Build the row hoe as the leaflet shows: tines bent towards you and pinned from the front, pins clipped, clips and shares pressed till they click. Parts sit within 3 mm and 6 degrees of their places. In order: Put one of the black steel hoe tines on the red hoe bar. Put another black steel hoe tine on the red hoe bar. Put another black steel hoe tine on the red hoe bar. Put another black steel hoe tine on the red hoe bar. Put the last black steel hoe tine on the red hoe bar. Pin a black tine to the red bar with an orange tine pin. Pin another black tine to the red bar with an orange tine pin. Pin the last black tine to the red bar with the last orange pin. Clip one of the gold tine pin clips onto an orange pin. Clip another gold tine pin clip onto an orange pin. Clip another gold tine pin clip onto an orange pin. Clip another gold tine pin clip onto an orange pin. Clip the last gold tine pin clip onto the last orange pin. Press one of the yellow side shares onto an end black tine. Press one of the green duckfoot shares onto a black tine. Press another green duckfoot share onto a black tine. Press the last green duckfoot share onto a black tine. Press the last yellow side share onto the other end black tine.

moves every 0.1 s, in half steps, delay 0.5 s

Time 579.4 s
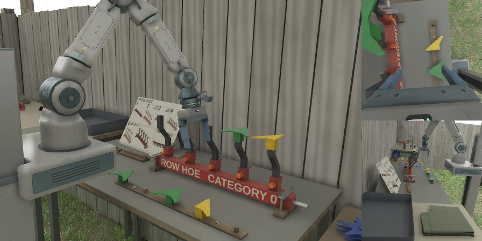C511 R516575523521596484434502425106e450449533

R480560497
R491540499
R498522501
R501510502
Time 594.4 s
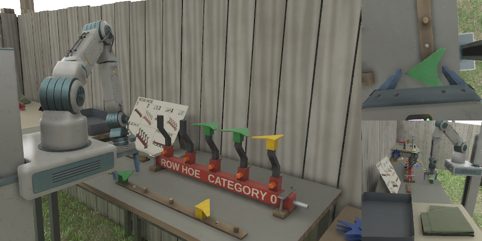C511 R448620565520597484434501425107e417478582

R500490500500500500490
R500470500500500500490
R503448503
R509430507
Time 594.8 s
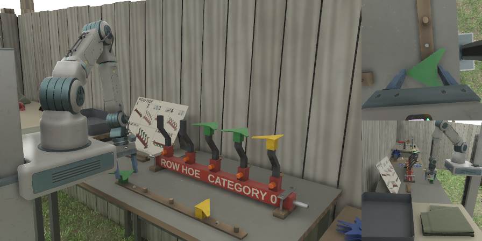C511 R448620565520597483434500425084e417478582

R525426521
R546432538500500500500e507450455
R563436543e521458458
R572432529
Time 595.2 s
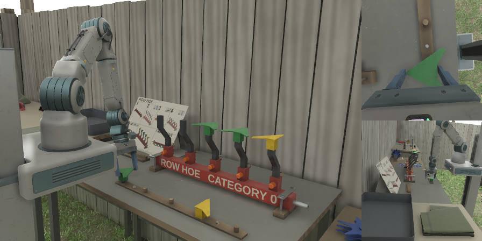C511 R448616565520597483434500425084e416476580

R570426506501500497500
R567422486
R565420474
R563420468
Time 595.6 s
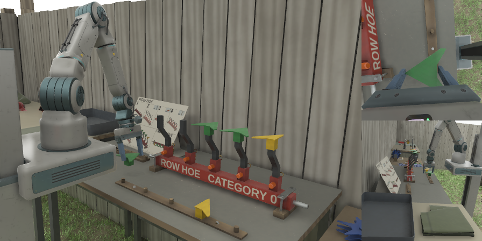C511 R455601571519597483434500425084e415463570

R562422466
R563422468
R565420474
R567420480502500499500
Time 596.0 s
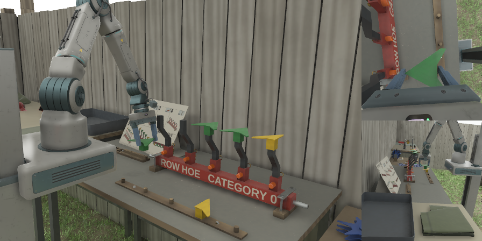C511 R470585571520597484434501425084e420453559

R567426490
R566436501
R558454513
R542478521499500498500
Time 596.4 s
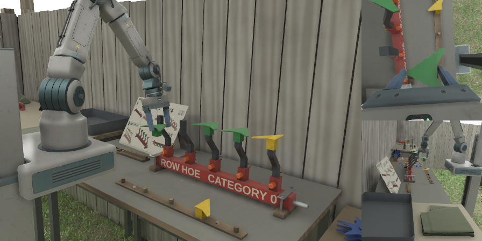C511 R484567564520597484434501425084e423445545

R525494521
R512500515
R505500507
R503500501
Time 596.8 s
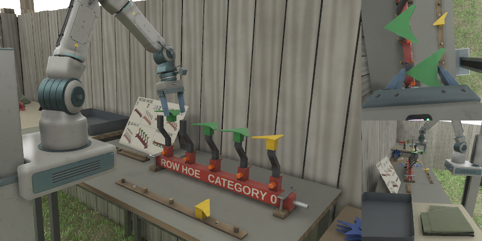C511 R498552562520597485434502425084e425442537

hold
R501500502
hold
hold
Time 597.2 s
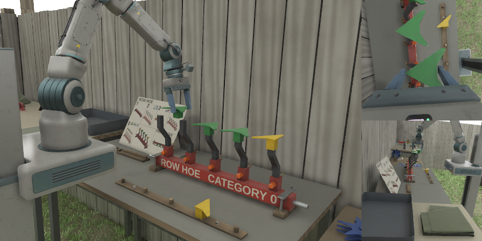C511 R503550566521597485434502425084e428443540

hold
R508500510500498500500
R514500520
R519502527500498500500
R520506527500496500500
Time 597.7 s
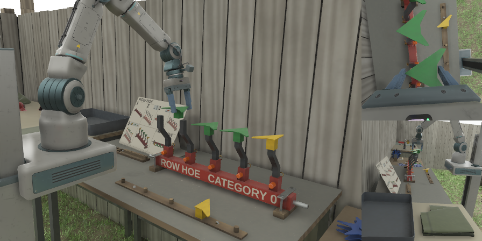C511 R503551566521597485434503425084e428444540

R516510520
R509512512
R501508504
hold
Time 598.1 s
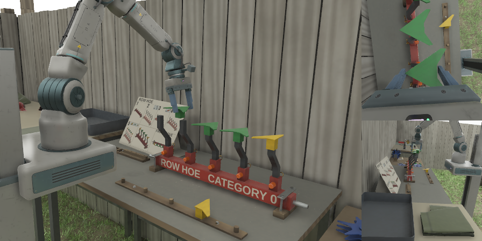C511 R505551569521597485435503424084e429445542

R500498500
hold
R500500500
R500504500
